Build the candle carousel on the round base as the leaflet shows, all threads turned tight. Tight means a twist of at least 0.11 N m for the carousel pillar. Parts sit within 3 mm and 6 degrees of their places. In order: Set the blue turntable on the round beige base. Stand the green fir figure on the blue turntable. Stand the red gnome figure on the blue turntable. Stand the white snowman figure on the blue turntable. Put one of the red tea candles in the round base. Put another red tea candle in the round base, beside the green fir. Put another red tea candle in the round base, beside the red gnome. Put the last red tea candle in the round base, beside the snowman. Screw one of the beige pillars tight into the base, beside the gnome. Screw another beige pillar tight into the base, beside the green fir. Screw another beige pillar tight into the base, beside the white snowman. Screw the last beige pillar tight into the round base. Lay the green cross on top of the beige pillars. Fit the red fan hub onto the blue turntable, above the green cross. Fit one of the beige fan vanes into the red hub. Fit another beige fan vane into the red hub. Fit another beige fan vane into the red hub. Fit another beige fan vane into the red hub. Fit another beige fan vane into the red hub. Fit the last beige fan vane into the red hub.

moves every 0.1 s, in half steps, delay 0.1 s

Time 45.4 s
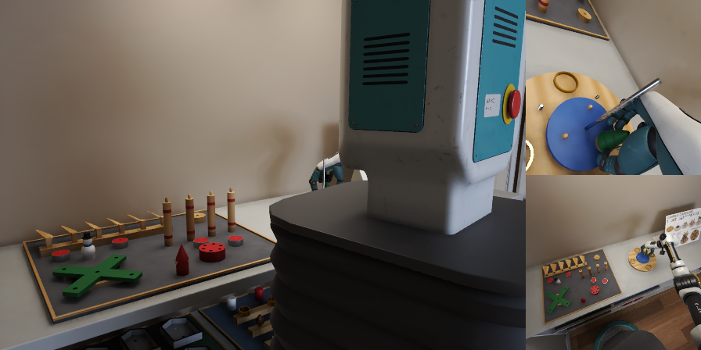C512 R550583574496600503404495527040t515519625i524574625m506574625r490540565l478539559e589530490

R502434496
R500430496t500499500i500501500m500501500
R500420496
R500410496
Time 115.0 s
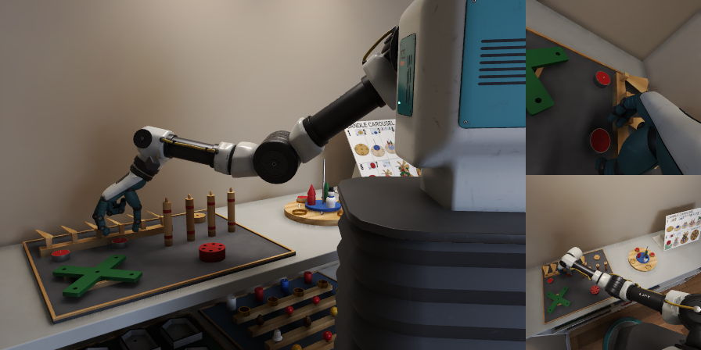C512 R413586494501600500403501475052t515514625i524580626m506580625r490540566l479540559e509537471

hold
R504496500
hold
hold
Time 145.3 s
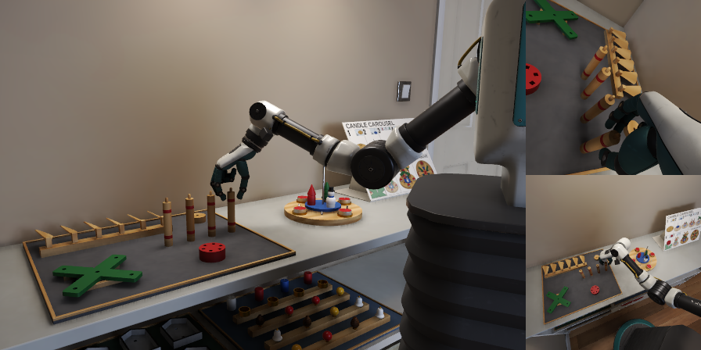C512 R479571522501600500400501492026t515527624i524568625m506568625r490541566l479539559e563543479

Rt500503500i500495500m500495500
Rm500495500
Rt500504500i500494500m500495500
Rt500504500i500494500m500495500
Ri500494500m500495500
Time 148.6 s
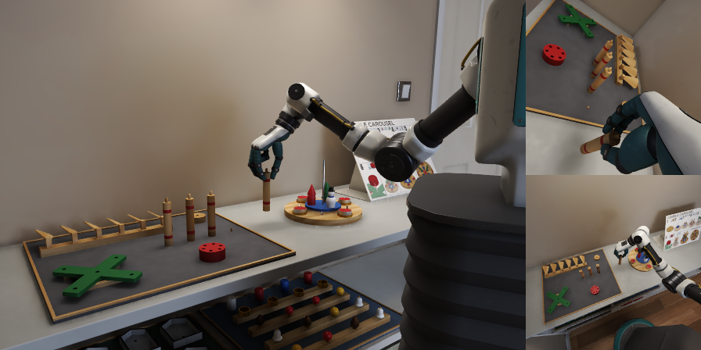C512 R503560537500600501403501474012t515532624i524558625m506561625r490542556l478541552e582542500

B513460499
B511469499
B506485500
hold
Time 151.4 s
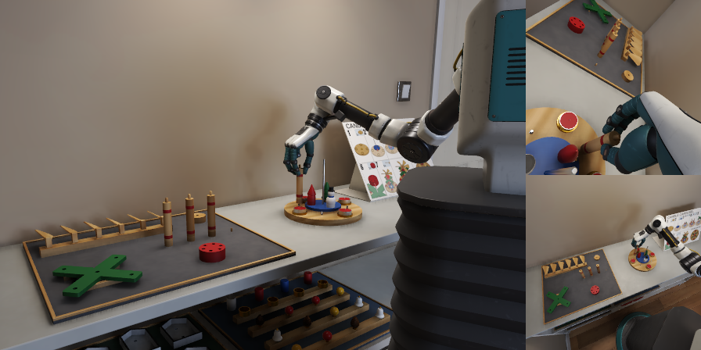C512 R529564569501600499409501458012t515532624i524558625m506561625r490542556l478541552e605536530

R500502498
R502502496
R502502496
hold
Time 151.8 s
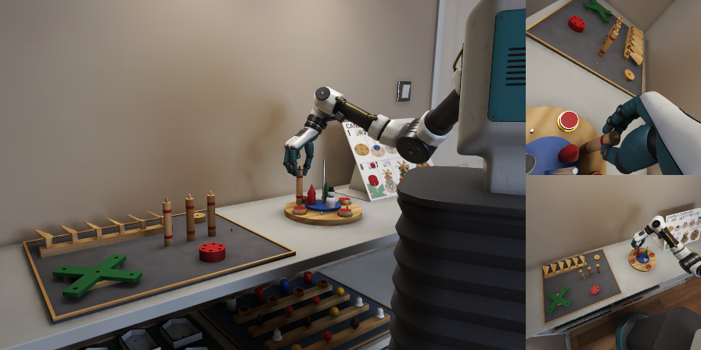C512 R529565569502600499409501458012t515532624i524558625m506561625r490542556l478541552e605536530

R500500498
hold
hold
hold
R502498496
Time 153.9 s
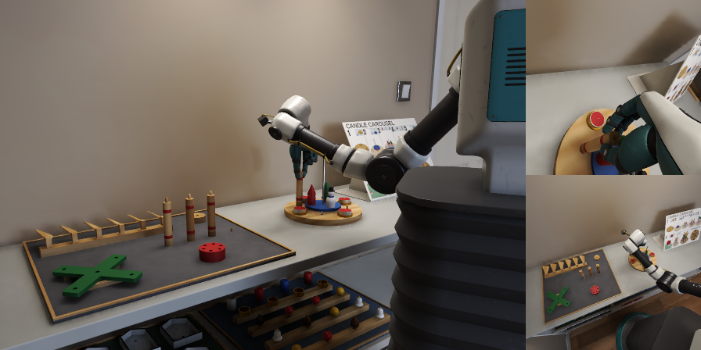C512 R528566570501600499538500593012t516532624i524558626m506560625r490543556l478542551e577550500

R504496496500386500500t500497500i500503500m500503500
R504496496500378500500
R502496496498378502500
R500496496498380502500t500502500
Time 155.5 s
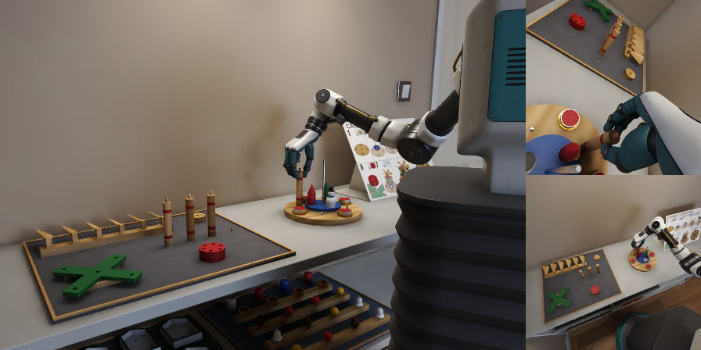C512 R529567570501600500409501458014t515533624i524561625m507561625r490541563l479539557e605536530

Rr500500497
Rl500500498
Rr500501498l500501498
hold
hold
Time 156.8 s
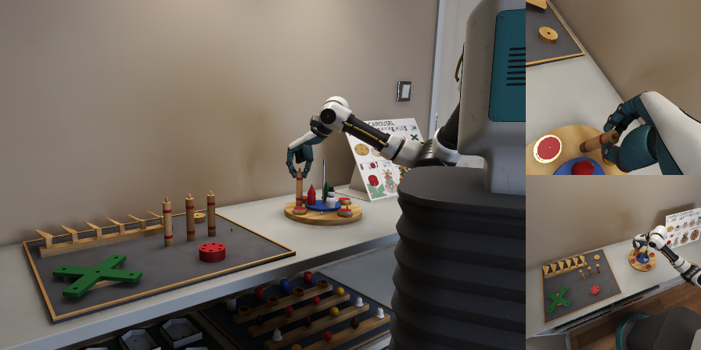C512 R529566569501600499420501560013t514533624i524561625m506561625r490542557l478541552e612548519

R500496498502618498500t502508498
R498496496502620496500
R498498496502622496500
R498498496502622496500
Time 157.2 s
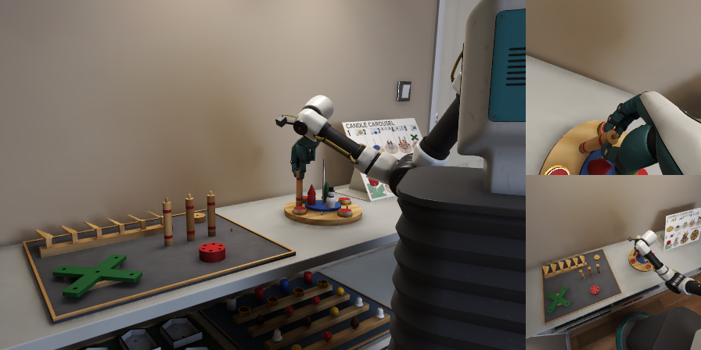C512 R529566569500600499478501598013t515533624i524561625m506560625r490543556l478542551e592555504

R500496498502594496500t501506498i500498499m500499499
R500496498500512498500t501501500i500499500m500499500
R502496498498432498500t501498500i500502500m500501500
R504498498498386498500t501498500i500504500m500503500
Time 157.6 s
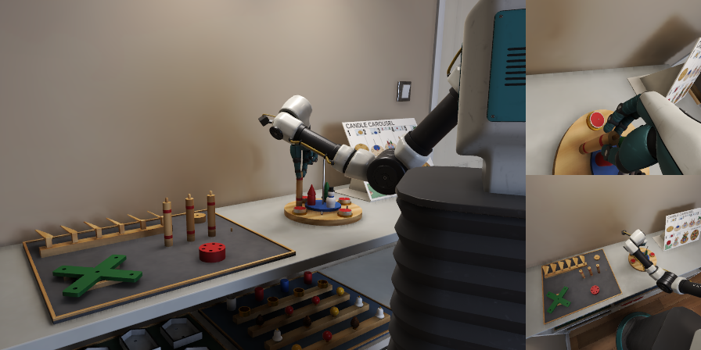C512 R528566569501600500533500594014t514532624i524560625m506560625r490543556l478542551e577551500

R504498498500378500500i500503500
R502496496498380500500i500501500
R500496496498382500500i500499500
R498496496498382500500m500501500r500499502l500499501
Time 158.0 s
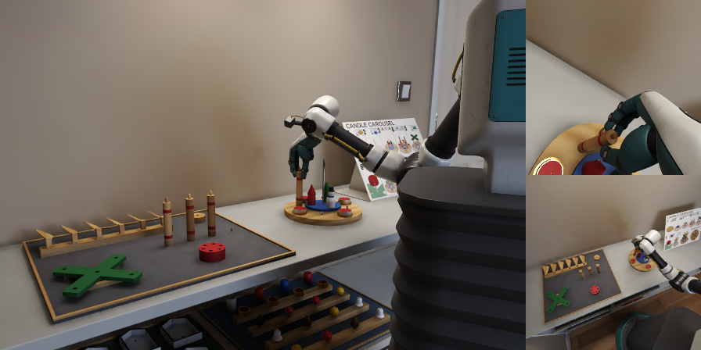C512 R529566570502600500457501590019t515530624i524564625m506563625r490543556l478542551e598555507

R500498496496382502500i500500501r500498504l500500503
R500496496496386502500r500499504l500500503
R502496498496392502500t500502500i500499500m500498500r500498508l501498507
R500496498496392502500t500505500i500494500m500496500r500499506
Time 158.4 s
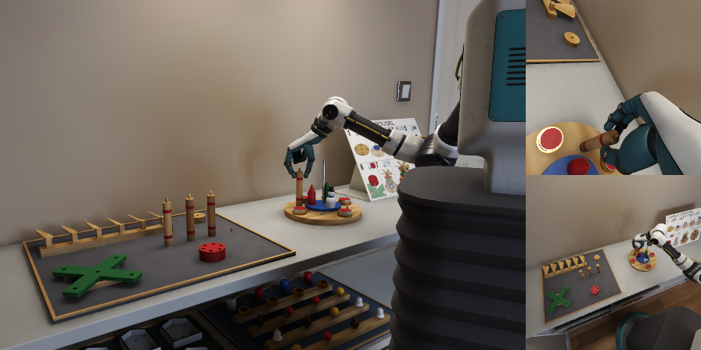C512 R529566569502600500403502524019t515530624i524564626m506564625r490541560l478541554e614545523

R500496500496394502500m500496500
R500494498498430502500t500505500i499500500m500501500
R500494498500506502500t500503499i499498499m500499499
R502496496500572500500t501508497i499495498m500497498r500500497l500500498
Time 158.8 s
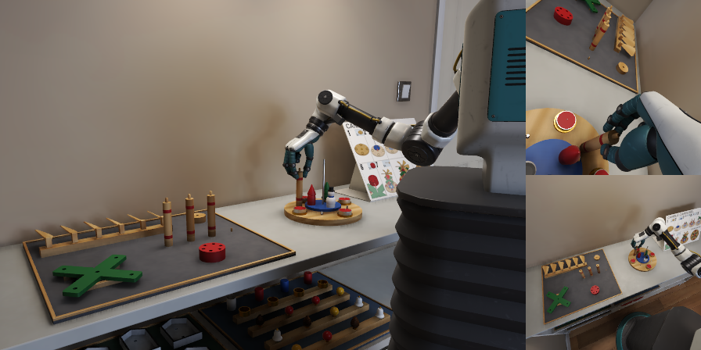C512 R529566570502600500405502469014t515532625i524562626m506562625r490540566l479539559e608537529

R504496496500600500500t500506498i500496499m500497499
R502496496502606500500t501507498i499495498m500497499r500500497l501500497
R500496496502608500500i499494498m500496499r500500497
R498496496502612500500t502507498r500500497l501501498
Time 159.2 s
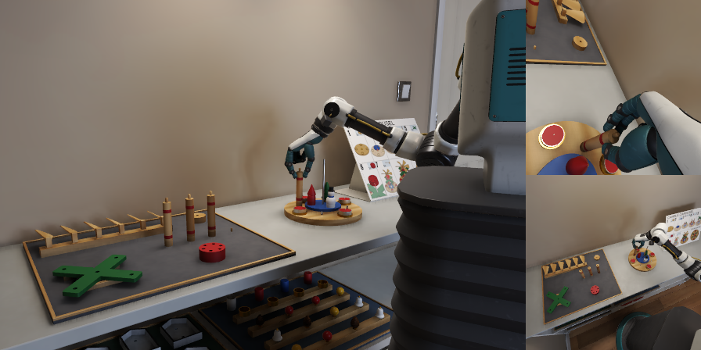C512 R529566570502600499406502533013t514534624i524562626m506562625r490540563l479539557e615543525

R498496496502616500500r500500497l500500498
R498496498502618498500r500500497l500500498
R498496498502620498500l500500498
R498496498502620496500r500501498l500501498
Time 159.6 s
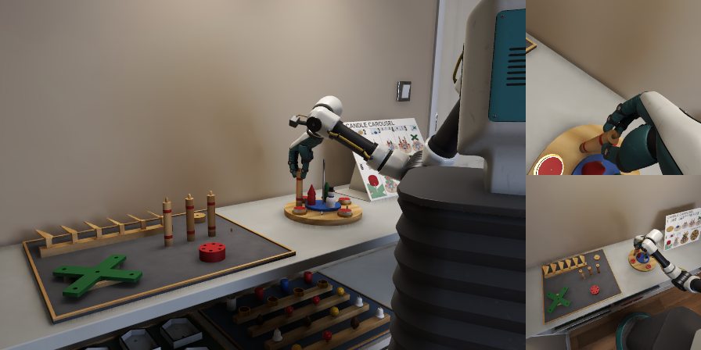C512 R529566569500600499457501590012t514533624i525561625m506560625r490540559l479540554e601554510

R498496496502622496500
R498496498502620496500i499496499m500498499
R500496498502564496500t501504499i499498500m500499500
R500496498500476498500t501500500i500501500m500501500r500499501l500500501
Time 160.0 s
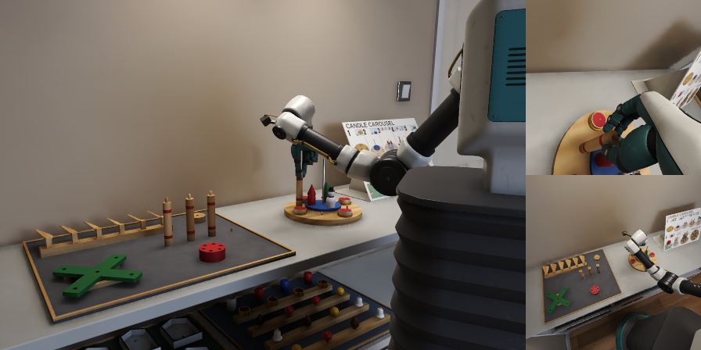C512 R528566569501600499535500594013t514532624i524560625m506560625r491541558l479540552e579551500

R502496498500406500500t501498500i500503500m500502500
R504496498500382500500t501498500m500503500
R504496496500380500500m500502500
R502496496498380500500i500501500
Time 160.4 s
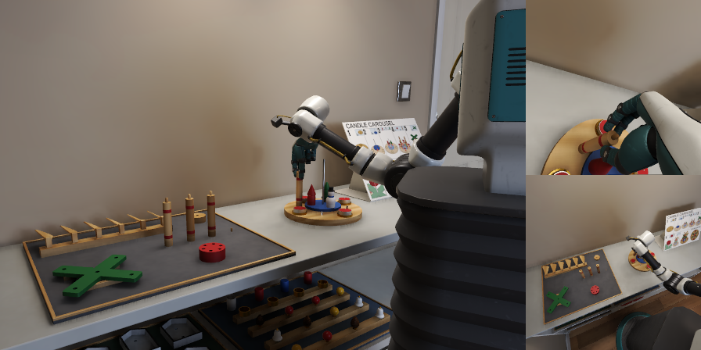C512 R529566570501600500488500599017t515530624i524562625m506562625r491540559l478540553e589555503

R500496496498380500500i500501500r500500502l500499501
R500496496498380500500i500501500l500500502
R500496496496384500500l500500502
R500496498496390502500m500501500r500500502l500500502
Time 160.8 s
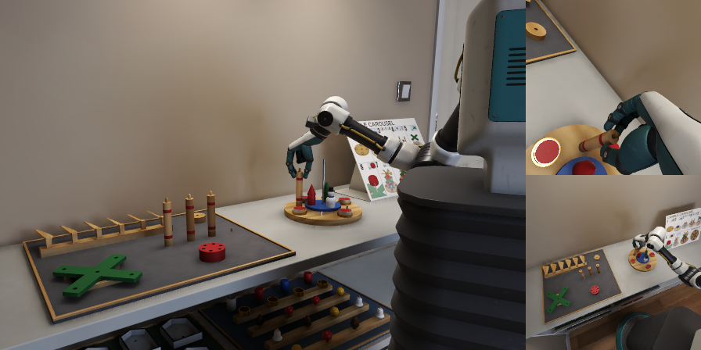C512 R529566570502600501414502552019t515530624i524564625m506563625r491540560l478540555e610550517

R500494498496392502500t500505500i499494500m500496500r499500506l501499505
R500494500496394502500
R500494500498396502500t500505500i500496500m500501500
R500496498498426502500t500502500m500499500
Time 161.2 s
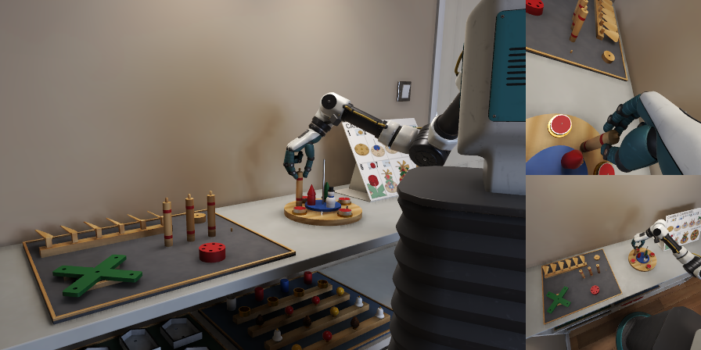C512 R529566570502600500402502481014t515532625i524562626m506561625r490540566l479539560e612539528

R500494496498462502500t501506498i499494498m500497499r500500499l500500499
Rt501508498r500500497l500500497
Rt500507498
Rr500500497l501500497
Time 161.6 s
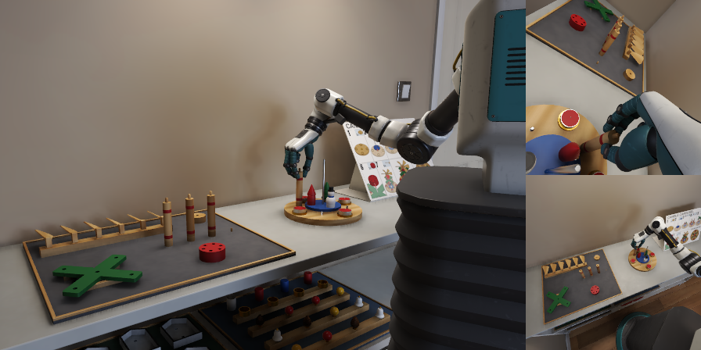C512 R529566570501600500410501457013t515533625i524561626m506561625r490540564l479539558e605536530

R502496496500516500500r500500497
R502496498502554498500l501501498
R502496496502588498500t501507498r500500497l500500498
R502496496502602500500r500501498l500500498
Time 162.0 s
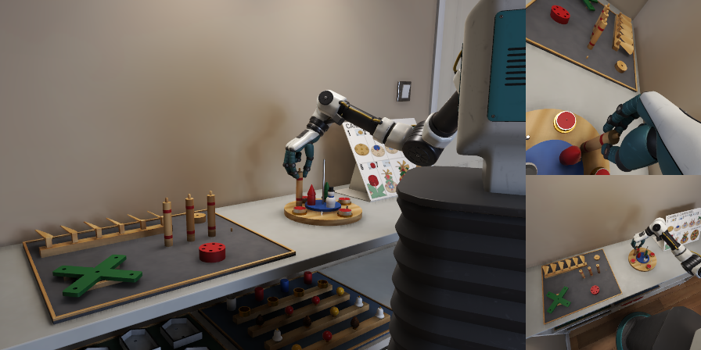C512 R529566570502600500402502479013t514533625i524560626m506562625r490540561l479540555e609538529

R502496496502604502500t502508497m500496498r500501498l500501498
R500496498502608500500t502508497i499495498r500501498l500501498
R500496498502614500500i499494498r500501498
R500496498502616500500r500501498l500501498
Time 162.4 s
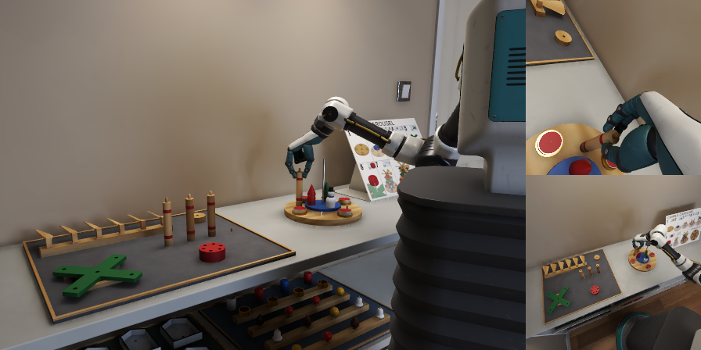C512 R529567569501600499413502549012t515533624i524561626m506561625r490541558l478541553e614546522

R500494496502616498500
R500496496502618498500
R500496498502620496500r500501499
R500494498502622496500
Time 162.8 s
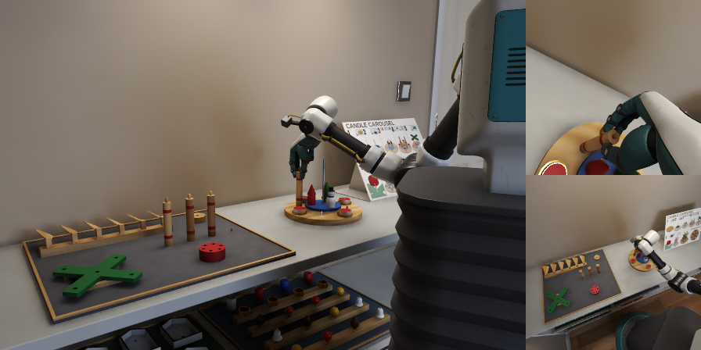C512 R529567569500600499474501597012t515533624i525560625m506561625r490541557l478541551e596555506

R500494498502622496500
R500494496502572498500t501505499i499498500m500499500
R502494498502484498500t501500500i500501500m500500501
R504496498500412500500t500498500i500502500m500502500
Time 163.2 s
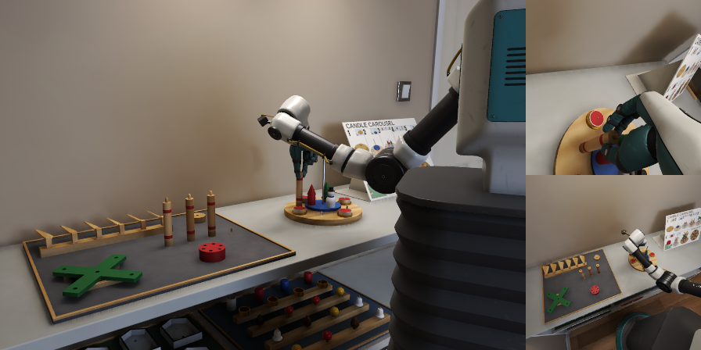C512 R528566569501600499535500593013t514533624i524560626m506561625r490542556l478542551e577550500

R504496498500382500500t500498500i500502500
R502496498498378500500
R500496498498380500500
R500496496498382502500r500499500
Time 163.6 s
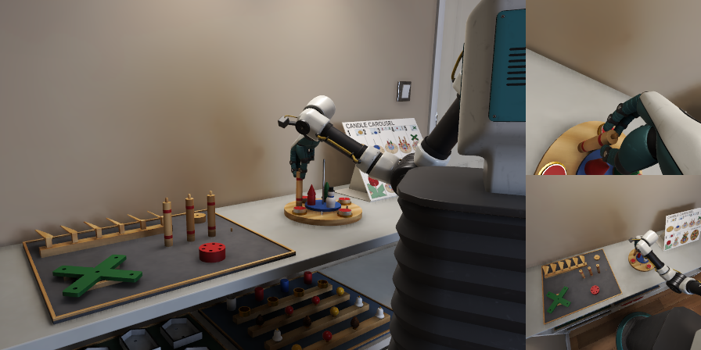C512 R529566570502600500461501592018t515530624i524563626m506563625r490542556l478542551e593555505

R500496494498382502500
R500494494496384502500
R500494496496388502500
R500494498496390502500t500504500i499498499m500496500r500499510l501498509
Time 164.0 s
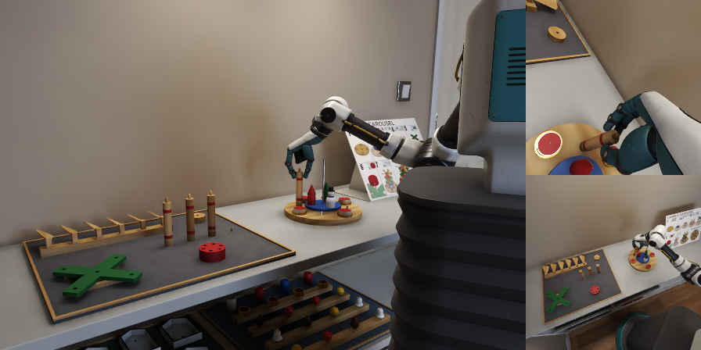C512 R529567569503600500407503537018t515530624i524563626m506563625r490541556l478542551e612548520

R500496498496392502500
R500494498496394504500t500504500m500501500
R500494496498450504500t500501500m500499500
R502494496500530502500t501505498i500496499m500497498r500500499l500500499
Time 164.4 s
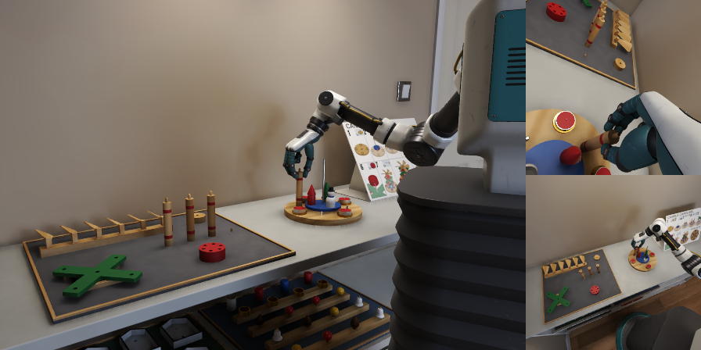C512 R529566570502600500405502468015t515533625i524562625m506562625r490540566l479539560e609538529

R504496496502586500500t500508497m500495498r500500497l500500497
R502496496502602500500t501507498m500497499
R500496494502606500500i499496499m500495499r500500497l501500497
R498496496502612500500t501506498r500500497
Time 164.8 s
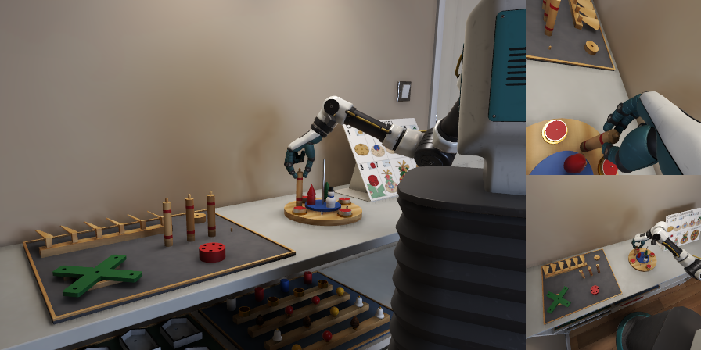C512 R529566570502600500402502521013t514534624i524562625m507562625r490540563l479539557e615542526

R498496496502616500500t502507498m499494498l501500498
R498496496502618500500r500500497l500500498
R500496496502616500500m500496498l500500498
R500496496502618498500r500500497l500500498
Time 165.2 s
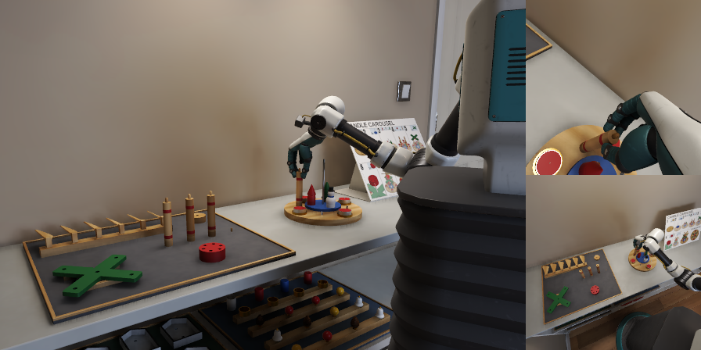C512 R529566569501600499445501584012t515533624i524561625m506560625r491540560l479540554e604553512

R500496498502620496500
R498496498502624496500i499496499r499501498l500501498
R498494496504614496500t500506498i499497499m500498499
R500494496504540498500t500503500i500499500m500499500r500500501l501500500
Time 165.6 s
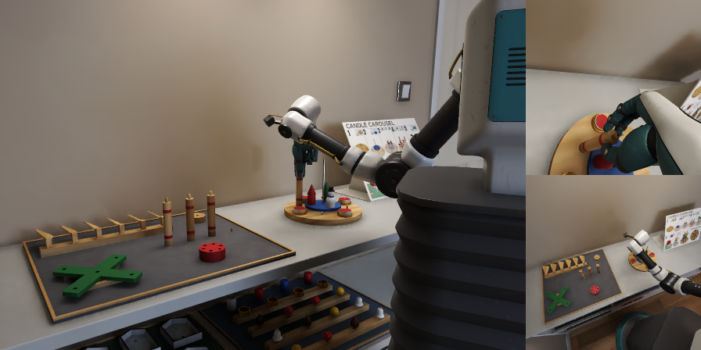C512 R529567569501600499513501599013t515533624i524561625m507560625r490540558l479540553e582553501

R502494498500452498500t501499500i500501500m500501500l500499501
R504496498498394500500t501498500i500503500m500502500
R504496498498380500500
R502496498500380502500
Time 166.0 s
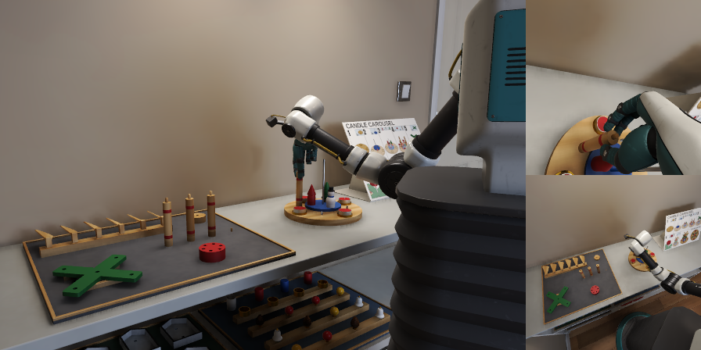C512 R529566569502600499492501600017t515531624i524563625m507562625r491540559l479540553e585554501

R498496498500382502500
R498496496498382502500m500501500r500500502l501500502
R500496496496384500500
R502494496496386500500t500499500
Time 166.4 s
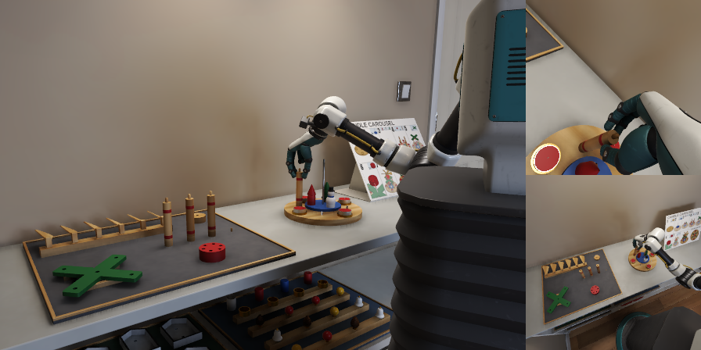C512 R529567570502600500422502563018t515531624i524564625m507563625r491540560l479539554e607552514

R502496498496392502500r500500502l500500503
R500494498496394504500t500504500i500495500r499500506l500500505
R498494500496394502500t500504500
R498494500498404502500i500495500r500500503
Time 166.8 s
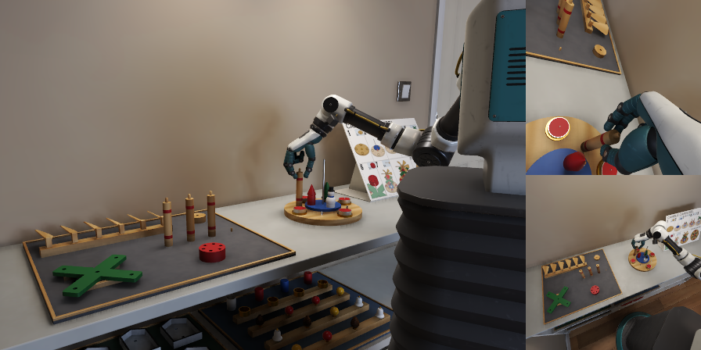C512 R529567569502600500400502493016t515532624i524562626m507564625r490540564l479539558e614541527

R498494498498436502500t500499500i499498500
Rt500504499i499497499m500498499r500500499l500500499
Rt500509497i499495498m500496498r500500497l500500497
hold
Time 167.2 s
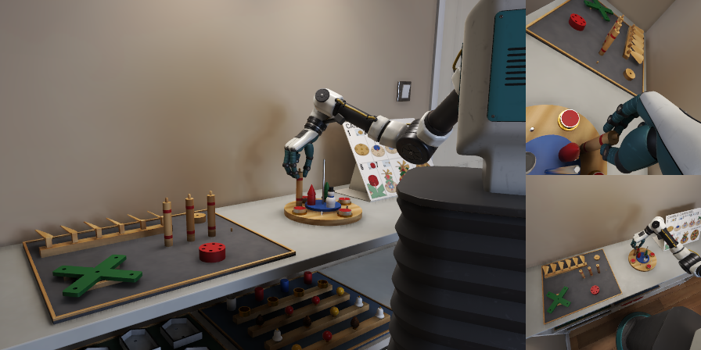C512 R529566570502600500409501458015t515532624i524561626m507563625r490540565l479539559e605536530

Rr500500497l501500497
R500496498500526500500t500506499i499496499m500498500r500500497l501501498
R500496496502564500500t500505499l501501498
R502496496502594500500i499497499r500500497l500500498
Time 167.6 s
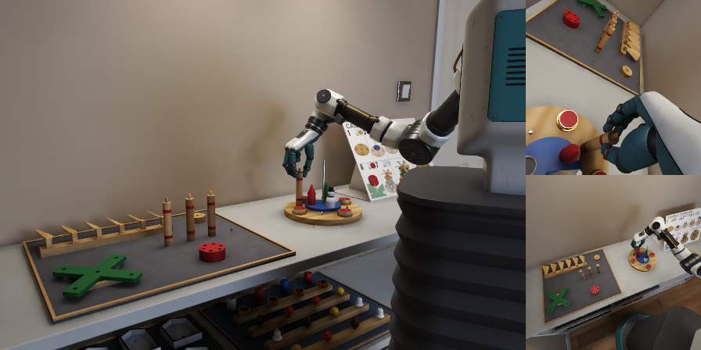C512 R529566570502600499405502468013t515533624i524561625m507562624r490540561l479540555e606537530

R502496496502604500500t502506499r500501498l500500498
R500496496502606500500t502507498i499496499r500501498
R500496496502610500500t502507498m499497499r500501498l500501498
R500496498502614500500i499495499
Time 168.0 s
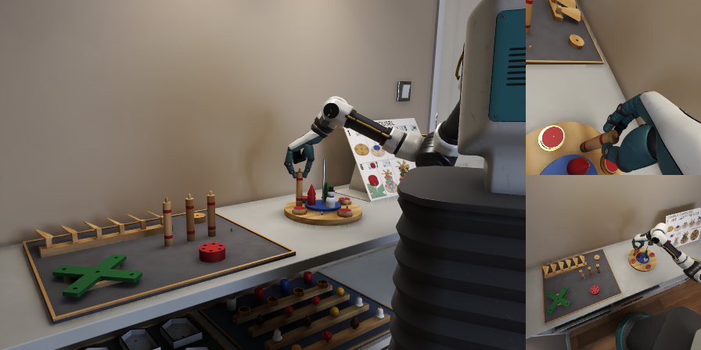C512 R529566569502600499407502537013t514534624i524561626m507562625r490541559l479540553e615544524

R500496498502616500500t502507498r499501498
R498496498502618498500i499494498l500501499
R500496498502620498500r500501499
R500496498502620496500
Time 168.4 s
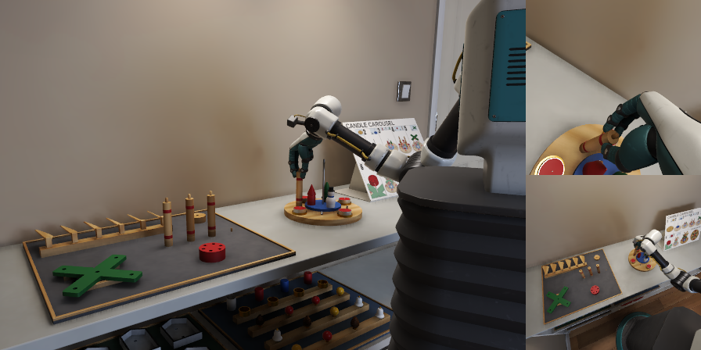C512 R529566569500600499461501592013t515533624i524560626m506561625r490542557l478542552e600555509

R500496498502622496500i499496498r500501499
R500496498502616496500i499496499
R500496496502548498500t501503499i499499500m500499500
R502496498500458498500t500499500i500501500m500501500r500499500
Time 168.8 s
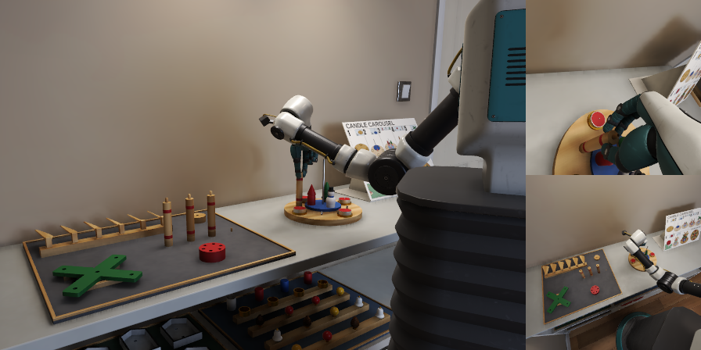C512 R528566569501600499537500593013t514533624i524560625m506561625r490542556l478542551e578551500

R504496498498396500500t500497500i500503500m500503500
R506496498498378500500
R502496498500378500500t500499500m500501500
R500496496500380500500i500502500r500500502l500499501
